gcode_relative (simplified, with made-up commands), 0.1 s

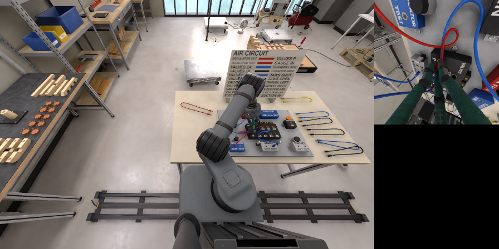R 452 -302 76, -37 -36 -86, 56 65 -51, 15. Base. Head 0 57. Camera 9 169 835, 54 0 -84, 0 -100 0

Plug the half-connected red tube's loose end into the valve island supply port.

G91 G1 X0.4 Y-0.4 Z-1.7 A0.0 B0.0 C0.0 S0.0
